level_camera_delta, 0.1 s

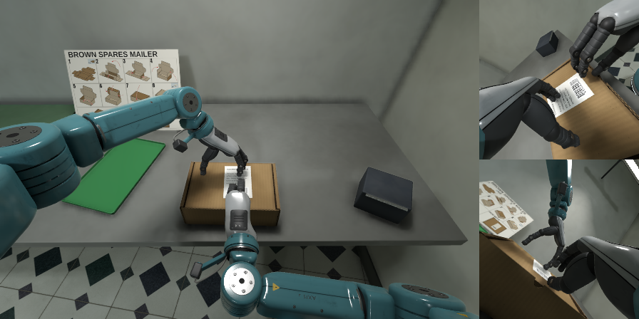R -7 470 339, 3 64 77, 2 -77 64, 21, tips 15 29 124, 21 65 125, 4 65 125. L -49 475 434, -14 99 -5, -98 -14 -14, 85, tips 15 3 124, 21 -96 125, 4 -98 125. Base. Head 0 45. Camera 1379, 0 70 71, 100 0 0

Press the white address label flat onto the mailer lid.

R500500500500500500499t500500500i499500500m500500500 L500500500500500500498t500500500i500500500m500504500 B500500500 E501500
